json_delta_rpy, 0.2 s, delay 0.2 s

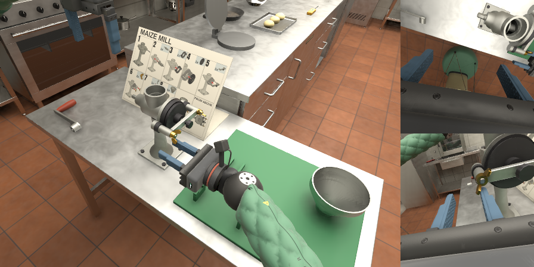R 604 -188 167, 9 100 0, 100 -9 0, 43. L 641 37 377, 0 0 -100, 0 -100 0, 110. Base. Camera 267 -444 620, 65 33 -69, 49 -87 4

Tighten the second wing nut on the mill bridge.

{"right": {"position": {"x": 1.0, "y": 0.3, "z": 19.2}, "grip": 0.38}}
